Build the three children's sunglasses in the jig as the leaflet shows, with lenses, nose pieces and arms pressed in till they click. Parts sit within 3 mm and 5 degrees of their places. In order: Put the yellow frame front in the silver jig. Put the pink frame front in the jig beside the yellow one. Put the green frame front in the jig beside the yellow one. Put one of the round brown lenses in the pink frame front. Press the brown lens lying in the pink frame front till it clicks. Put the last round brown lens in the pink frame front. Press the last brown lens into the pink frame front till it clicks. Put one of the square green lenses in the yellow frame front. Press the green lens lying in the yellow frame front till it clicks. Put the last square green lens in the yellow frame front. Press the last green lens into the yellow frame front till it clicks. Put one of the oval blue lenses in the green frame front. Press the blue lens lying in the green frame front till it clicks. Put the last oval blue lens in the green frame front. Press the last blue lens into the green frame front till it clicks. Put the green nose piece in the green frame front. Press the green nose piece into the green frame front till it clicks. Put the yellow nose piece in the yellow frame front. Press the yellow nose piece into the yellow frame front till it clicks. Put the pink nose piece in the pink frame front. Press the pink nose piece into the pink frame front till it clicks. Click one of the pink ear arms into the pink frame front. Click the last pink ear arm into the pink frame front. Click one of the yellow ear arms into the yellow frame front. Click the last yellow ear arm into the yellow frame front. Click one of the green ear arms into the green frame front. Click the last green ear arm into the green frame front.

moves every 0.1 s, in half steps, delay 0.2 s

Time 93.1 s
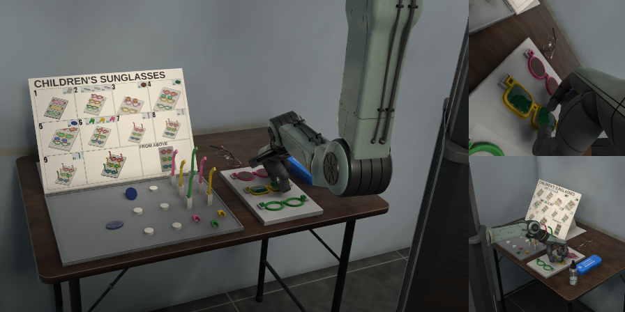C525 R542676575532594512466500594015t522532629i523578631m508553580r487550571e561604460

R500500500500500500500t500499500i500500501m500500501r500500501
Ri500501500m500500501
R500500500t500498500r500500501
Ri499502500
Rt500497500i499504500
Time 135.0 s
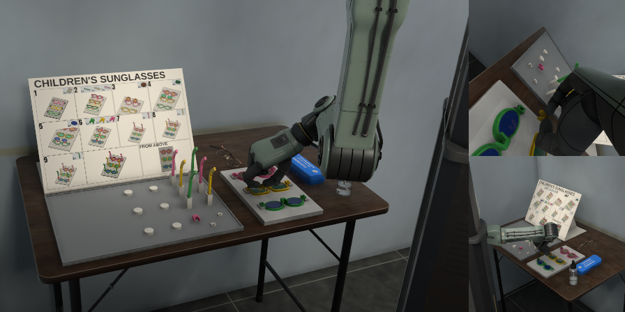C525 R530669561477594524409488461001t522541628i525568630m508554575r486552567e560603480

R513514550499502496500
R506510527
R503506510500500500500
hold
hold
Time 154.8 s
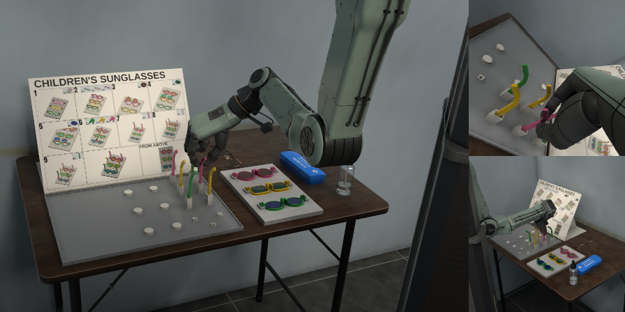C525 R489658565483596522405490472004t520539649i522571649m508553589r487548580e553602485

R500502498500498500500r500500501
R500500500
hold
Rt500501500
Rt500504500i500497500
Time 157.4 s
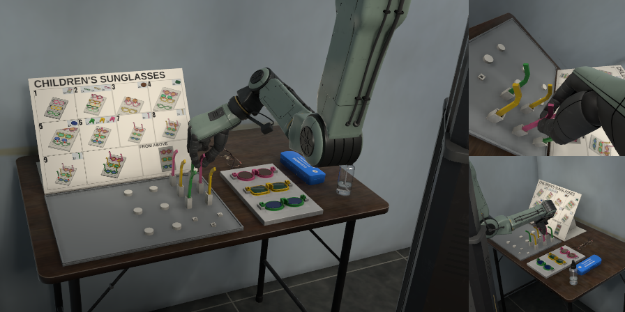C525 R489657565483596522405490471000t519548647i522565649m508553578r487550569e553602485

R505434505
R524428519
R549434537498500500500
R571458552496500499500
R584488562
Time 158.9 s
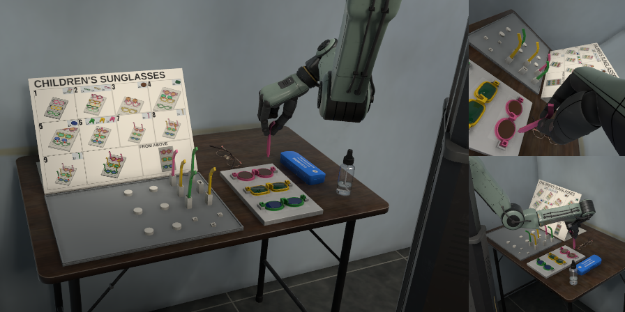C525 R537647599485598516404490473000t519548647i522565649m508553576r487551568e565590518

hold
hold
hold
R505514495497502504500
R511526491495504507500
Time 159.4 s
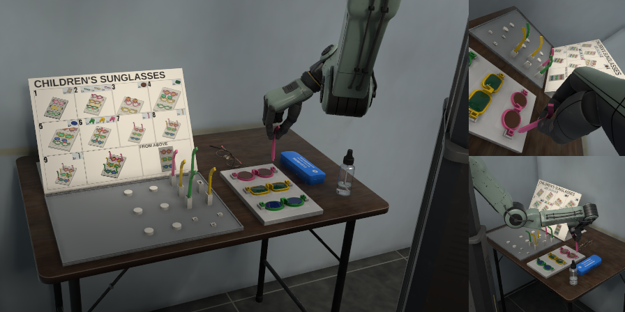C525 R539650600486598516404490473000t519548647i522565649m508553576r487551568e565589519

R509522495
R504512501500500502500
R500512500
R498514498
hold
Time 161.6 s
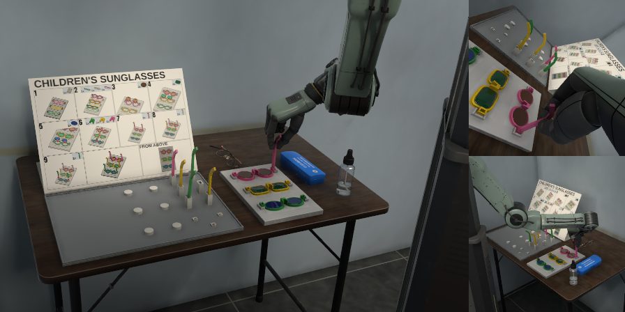C525 R540657599482597515404486474000t518547648i522567650m508553576r487551568e567589520

Rt500495500i499504500m500500501r500500501
Rt501493501i499507501m500498504r500498506
R500496500t501495501i499505501m500497505r500498507
R500480500t501498501i500501501m500499508r500498507
R498460500i500499500m500500505r500499506
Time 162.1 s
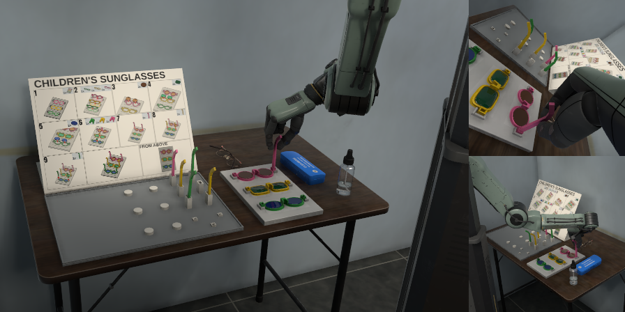C525 R540657599482597515404486474001t518542647i521571649m508553578r487550569e567589520

R496434501m500500504
R490416497m500500503r500500503
R465418487498500498500
R435432477m500500503
R410462467496500497500m499501502r500500501
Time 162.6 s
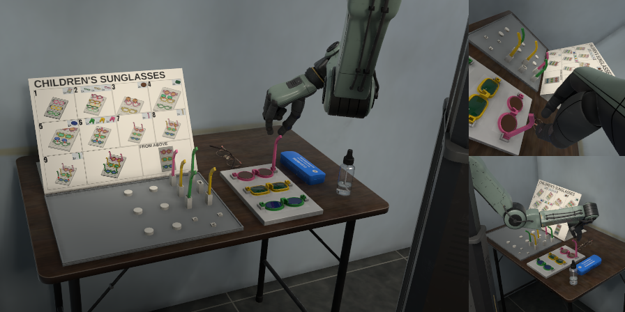C525 R539643599482597515404486474002t519540648i521572650m508551586r487548579e566590518

R396492461496500497500m499501502
R390510461496498497500
R392516461496498497500
R392518461498500498500
R392518461498500498500
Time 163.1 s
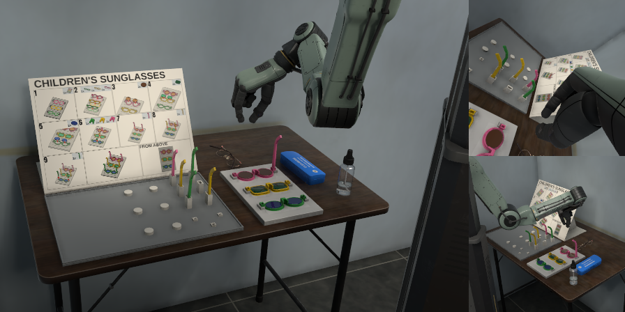C525 R515635590486598513404489474003t519540648i521572650m508552589r487548580e556594511

R392518461
R394520461498500500500
R400526462498500498500
R408530465498498500500
R433532475498500500500
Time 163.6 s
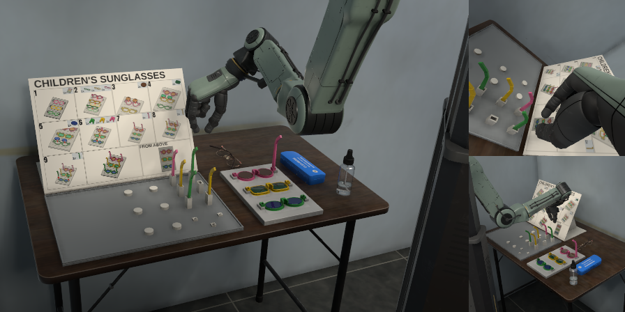C525 R486640580489599511404492474003t519540648i521572650m508552589r487548580e546595506

R460530486
R481522493
R494512497
hold
hold
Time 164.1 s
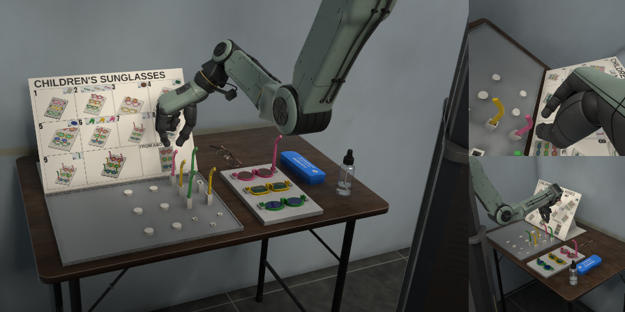C525 R470648574491599509404493474003t519540648i521572650m508552589r487548580e541595505

hold
R500520500494496499500t500498500i500502500
R502538500488492498500
R502544502
R500542500
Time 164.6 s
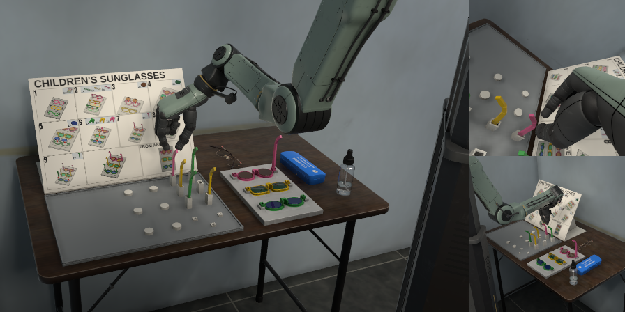C525 R470652574490599505404492472005t519539648i521573650m508552589r487548580e540593507

R500530498
R500514498
R500506500
hold
hold
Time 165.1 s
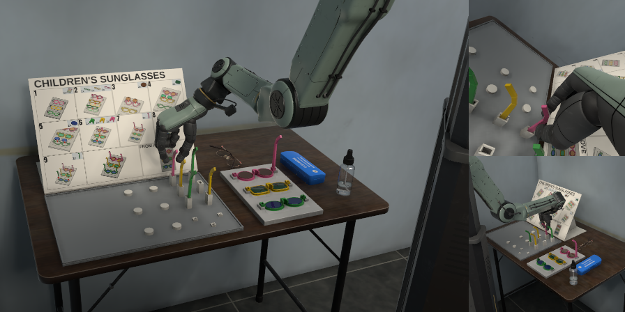C525 R470659574491599504404492471006t519538648i521574650m508552589r487548580e539593509

hold
Rt500501500i499499500
Rt500505500i500496500
hold
Rt500504500i500496500
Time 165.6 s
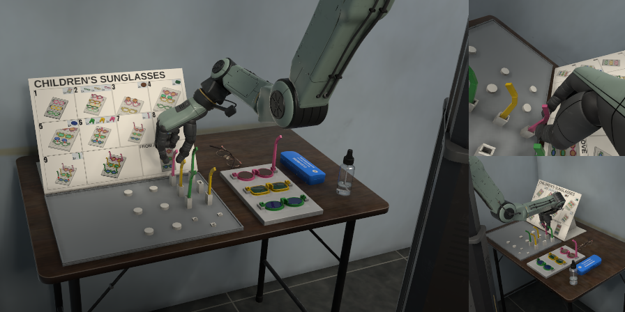C525 R470659574491599504404492472005t519539648i521573650m508552589r487548580e539593508

Rt500504500i500496500
Rt500504500i500496500
Rt500504500i500495500
Rt500504500i501495500
Rt501510497i502490496m500500499r500500498
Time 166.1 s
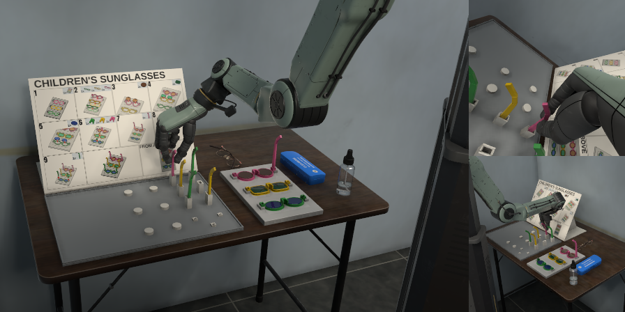C525 R470659574491599504404492472000t519545649i522567650m508552589r487548580e539593508

Rt503521491i504479490m501500496r500500496
R500500500t504530486i506471485
R500492500m500500496r500500496
R500486500m500500496r500500497
R500490500m500500496r500500497
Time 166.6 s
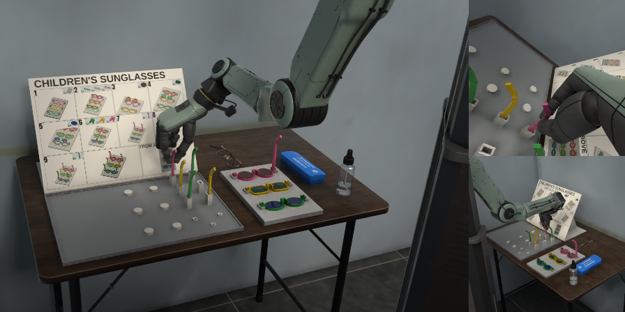C525 R470659574491599504404492472000t519548648i522565650m508552586r487548576e539593508

Rm500500496r500501497
hold
Rm500500496r500501497
R500496500
R500484500m500501497r500501497
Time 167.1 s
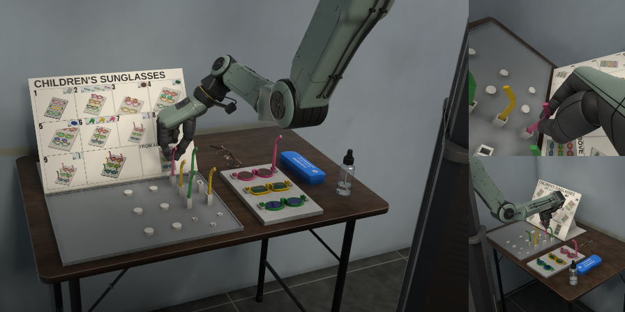C525 R470658574491599504404492472000t519548648i522565650m508553580r487549571e539593508

R500470500
R500450502
R503432508t505528487m500501499r500502499
R520428533
R538440558496500499500
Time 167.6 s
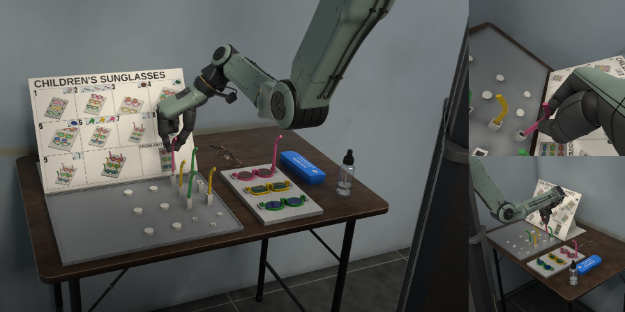C525 R470649574490599504404492472000t519548648i522565650m508554577r487550568e540593508

R559472573
R577504573494500497500
R592522553494502497500
R599528528496502497500
R599532502498502498500
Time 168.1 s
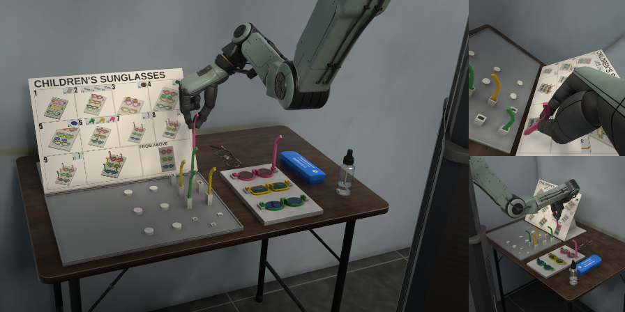C525 R488641591491600500404492472000t519548648i522565650m508554576r487552568e544587522

R593532487498502498500
R569528483498500498500
R545524484
R521516491499500496500
R509510495
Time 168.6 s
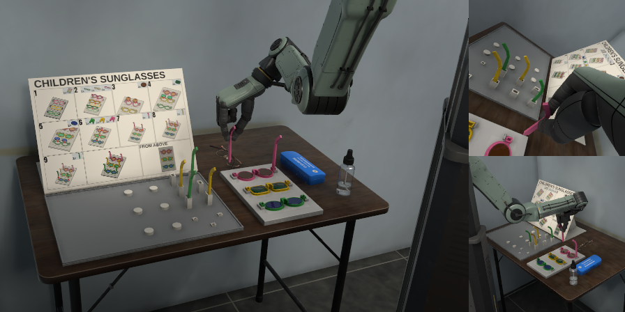C525 R509648590492600499404492473000t519548648i522565650m508554576r487552568e552589519

hold
hold
hold
R507510491499504504500
R514522486497508508500
R510520489497506506500
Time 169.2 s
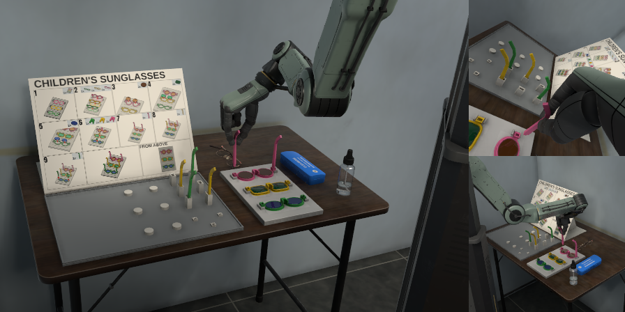C525 R511650589493600498404493473000t519548648i522565650m508554576r487552568e553590518

R503512496
R500514498
R500516500
hold
hold
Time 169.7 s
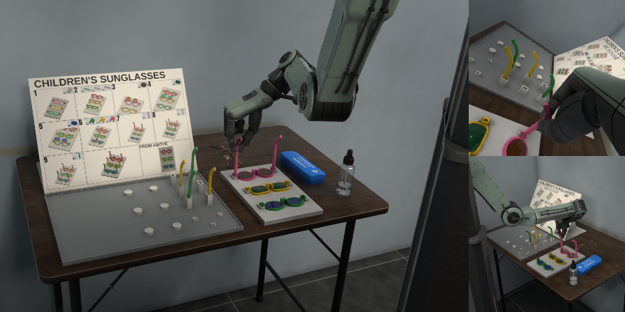C525 R513656586490599497403489477000t519548648i522565650m508554576r487552568e555591516

hold
R500508500
R500514500
R500516500
R500522498t506528488
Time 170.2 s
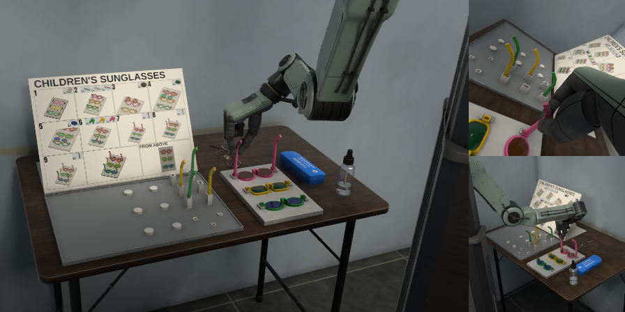C525 R512657587489599497403489477000t519548648i522565650m508554576r487552568e555591516

R501522496
Rt504528488
hold
hold
R500512498500500500500t502514495i503485494
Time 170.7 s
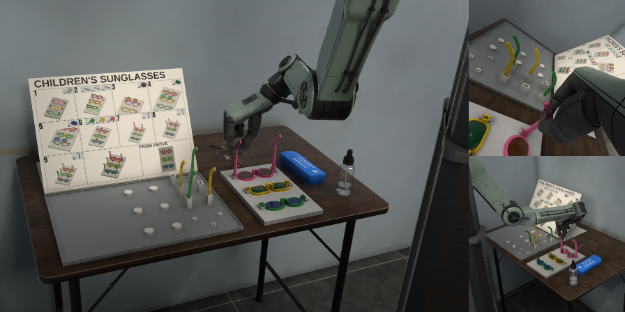C525 R512657587489599497403489477000t519549647i522565650m508554576r487552568e555591516

R500504498t501500500i500499500
Rt500499500i500501500
hold
Rt500500499i500500499
R500498500t501500500i500501500
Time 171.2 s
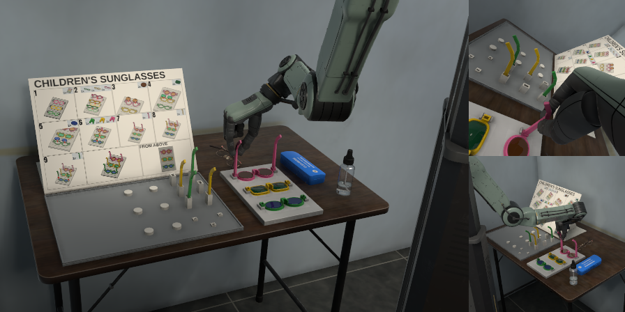C525 R512658587489599497403489477000t519546648i522567650m508554576r487552568e555591516

Rt500495500i499505500m500500501r500500501
Rt501492500i499507500m500501504r500498505
Rt501492501m500498508r500499506
R500496500t501496501m500496507r500499506
R500478500m500498507r500499506
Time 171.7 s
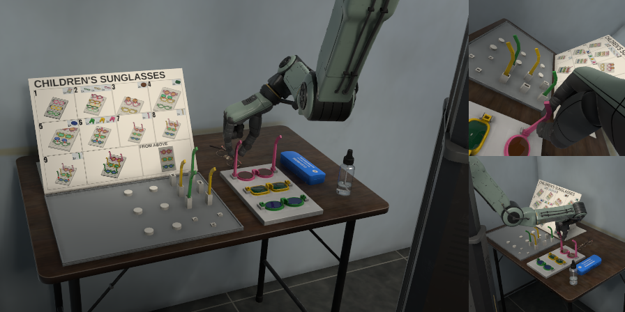C525 R512658587489599497403489477004t519541648i521573650m508555579r487551571e555591516

R500454500m500500506r500498505
R496424497r500498504
R487406490502500500500i500499500
R458422468506498501500
R427454441510496501500r500500501
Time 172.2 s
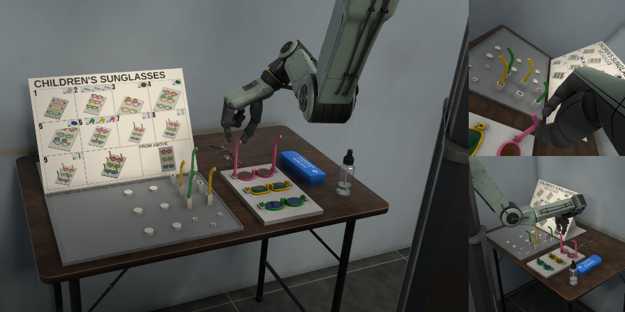C525 R512645586489599498403489477006t520538649i521575650m508552589r487548579e555592514

R408494425512496504500
R402526422514498504500
R406542424514498504500
R415544430513498506500
R435538446509498505500
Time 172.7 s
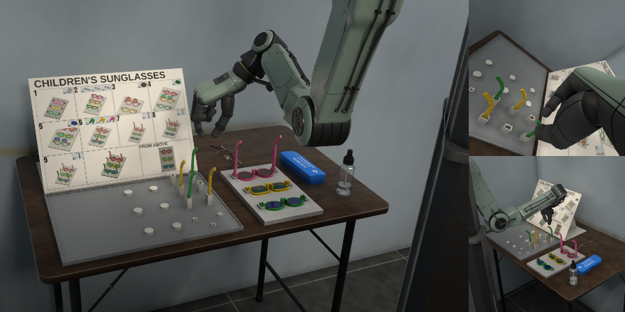C525 R488641568487599510404490474006t520538649i521574650m508552589r487548580e550599495

R455530463506498503500
R476522481504498503500
R491512491
R498506498
hold
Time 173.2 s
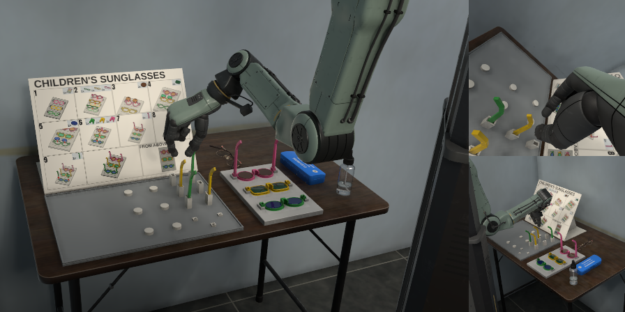C525 R477648560485598515405490472006t520538649i521574650m508552589r487548580e549601487

hold
hold
R500520500
R500538498502500500500
R498544498
R498540500
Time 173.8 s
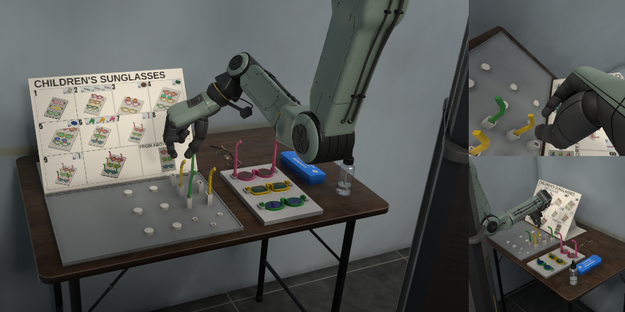C525 R477650560485598515405490471006t520538649i521574650m508552589r487548580e550601487

R500530500
R500516500
R500506500
hold
hold
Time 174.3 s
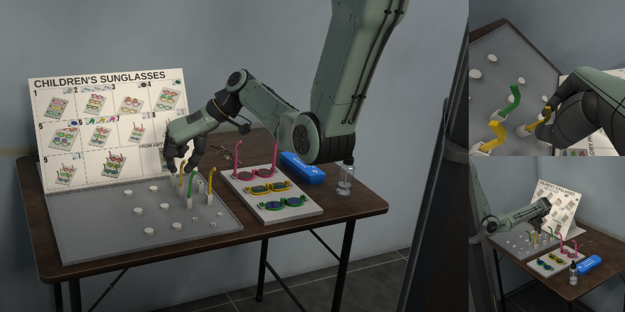C525 R477659559485598516405490471006t520538649i521574650m508552589r487548580e550602486

Rt500502500
Rt500505500i500496500
Rt500505500
Rt500505500
Rt500505500i501496500
Rt499505500i500496500
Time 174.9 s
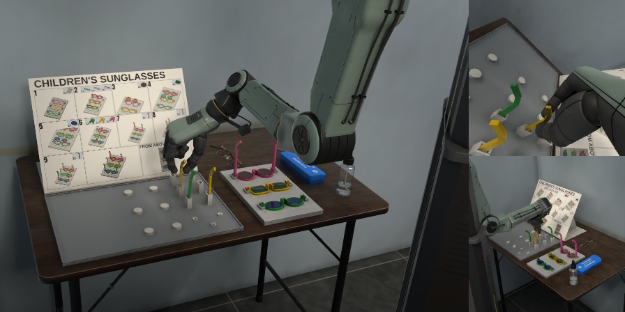C525 R477659560485597516405490471000t520543649i521571650m508552589r487548580e550602486

Rt499505500i500496500
Rt500500499
Rt502511496i502490496m500500499r500500498
Rt503522491i504479491m500500496r500500496
Rt504531486i506472486
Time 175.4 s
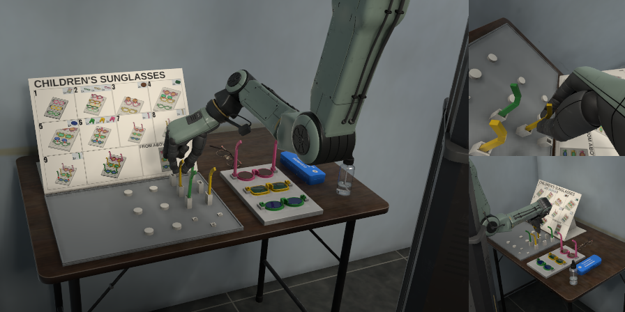C525 R477659560485597516405490471000t519546649i522568651m508552589r487548580e550602486

R500492500m500500496r500500496
R500486500m500500496r500500497
R500490500m500500496r500500497
Rm500500496r500501497
hold
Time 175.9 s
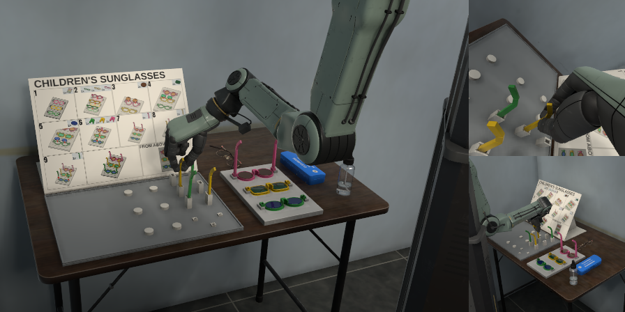C525 R477658560485597516405490471000t519549648i522566649m508552584r487548574e550602486

Rm500500496r500501497
R500496500
R500482500m500501497r500501497
R500464500
R502440502
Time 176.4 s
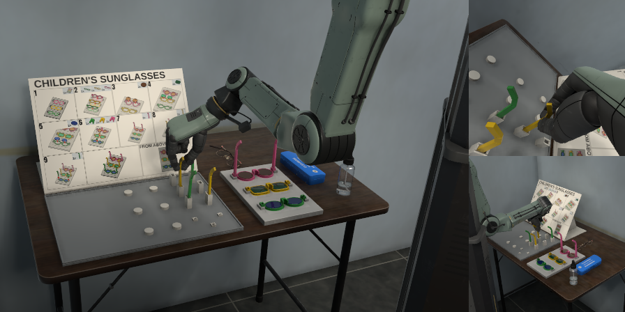C525 R477657560485597516405490471000t519549648i522566649m508553578r487550570e550602486

R512422504m500501499r500501499
R546424515
R585440528496500497500
R610472536
R622502539496502497500
